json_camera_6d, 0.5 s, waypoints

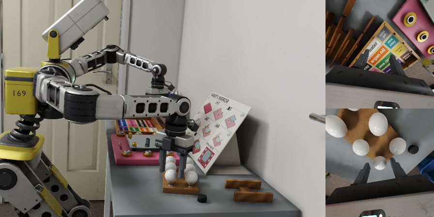R 27 194 983, -8 98 19, 83 17 -53, 58. L -36 15 1590, -9 98 18, -77 5 -63, 58. Base. Camera 430, 8 -98 -18
{"right": {"position": [0.027, 0.194, 0.983], "rotation": [0.555, -0.109, 0.825, 0.828, 0.173, -0.534], "gripper": 0.058}, "left": {"position": [-0.036, 0.015, 1.590], "rotation": [0.630, 0.197, -0.751, -0.772, 0.051, -0.634], "gripper": 0.058}, "base": [0.000, 0.000, 0.000]}

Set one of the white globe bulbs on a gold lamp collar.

{"right": {"position": [0.026, 0.209, 0.985], "rotation": [0.555, -0.109, 0.825, 0.828, 0.173, -0.534], "gripper": 0.035}, "left": {"position": [-0.036, 0.015, 1.590], "rotation": [0.630, 0.197, -0.751, -0.771, 0.051, -0.634], "gripper": 0.058}, "base": [0.000, 0.000, 0.000]}
